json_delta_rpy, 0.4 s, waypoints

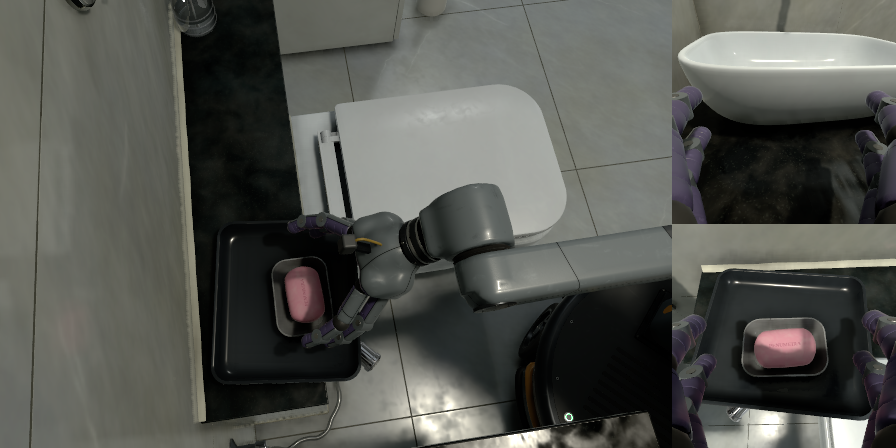R 364 -700 99, 50 -51 -70, -71 -70 0, 149, tips 22 -84 176, 22 85 176, -22 83 176, -22 -84 176. L 602 -46 275, 56 -82 -15, -83 -56 2, 151, tips 22 88 176, 22 -88 176, -22 -88 176, -22 88 176. Camera 511 -561 899, -28 -20 -94, -60 80 1

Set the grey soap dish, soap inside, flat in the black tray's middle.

{"right": {"position": {"x": 21.2, "y": -22.3, "z": -57.4}, "rotation": {"roll": -0.1, "pitch": -0.1, "yaw": 0.0}, "thumb": {"thumb_x": 0.0, "thumb_y": 0.0, "thumb_z": -0.3}, "index": {"index_x": 0.0, "index_y": 0.0, "index_z": -0.1}, "middle": {"middle_x": 0.0, "middle_y": 0.1, "middle_z": -0.1}, "ring": {"ring_x": 0.0, "ring_y": 0.3, "ring_z": 0.2}}, "left": {"position": {"x": -0.2, "y": 0.0, "z": 0.3}}}
